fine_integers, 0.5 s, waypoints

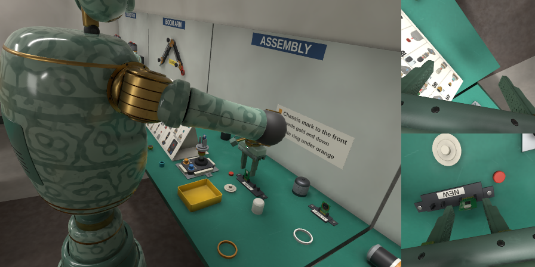R 528 -245 60, -1 0 -100, 26 97 0, 48. L 401 400 180, 0 1 -100, -42 91 1, 110. Base. Camera -241 -685 623, 66 61 -44, 71 -70 8
52766,-24477,6036,-4045,-31037,43,4817,40119,40022,18014,-6684,30693,96,11000,0,0,0

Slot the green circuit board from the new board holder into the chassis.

52737,-24510,5397,-4231,-31134,6,4817,40106,40008,18046,-6684,30688,93,11000,0,21,-9
